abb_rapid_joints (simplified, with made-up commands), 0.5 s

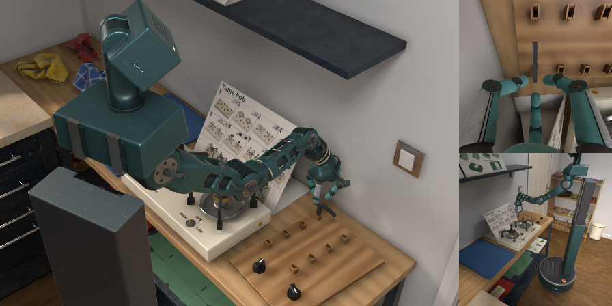R joints 18 44 52 -26 -65 -138, 622 -217 111, 0 0 -100, -57 82 0, 31, tips 0 -23 152, 21 12 152, -21 12 153. Torso joints 793. Base. Camera -655 -604 1343, 68 38 -63, 49 -87 0
MoveAbsJ [17.6,44.1,52.4,-25.7,-65.4,-137.9], v10, fine, tool0;
g_MoveTo 31.2;
Set_thumb [0.0,-23.4,152.3];
Set_index [21.1,12.2,152.3];
Set_middle [-20.8,12.0,152.5];
Set_torso [793.2];
Set_base [0.0,0.0,0.0];

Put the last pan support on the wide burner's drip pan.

MoveAbsJ [17.5,44.6,46.5,-27.0,-60.4,-135.1], v50, fine, tool0;
g_MoveTo 15.8;
Set_thumb [0.0,-14.4,152.3];
Set_index [14.1,8.4,152.4];
Set_middle [-12.6,7.1,152.6];
